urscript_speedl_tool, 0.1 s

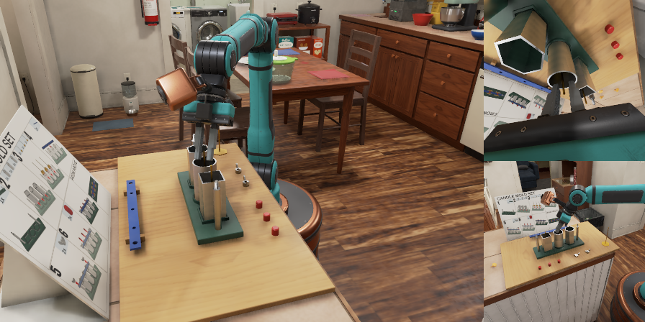R -89 388 802, -12 87 -47, 97 0 -24, 18. Base. Camera 537, 0 45 89, 100 1 0

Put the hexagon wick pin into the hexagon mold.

speedl(in_tool([-0.017, -0.003, -0.028, 0.00, 0.00, 0.00]), a=5)
rq_move(214)
set_base([0.000, 0.000, 0.00])
